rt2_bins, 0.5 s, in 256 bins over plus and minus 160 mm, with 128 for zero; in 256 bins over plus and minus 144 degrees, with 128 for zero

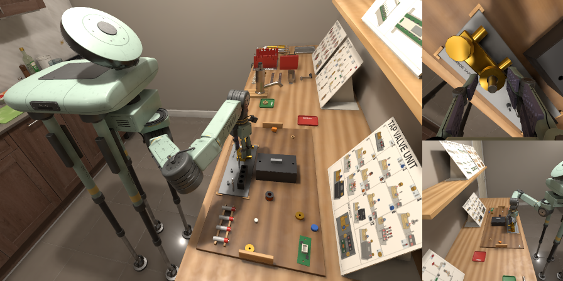R 565 77 69, 0 0 -100, 75 -67 0, 51. Base. Camera 723 -694 727, -28 75 -60, 96 26 -12

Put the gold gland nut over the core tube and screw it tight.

0 128 128 128 128 128 180 147 128 128 128
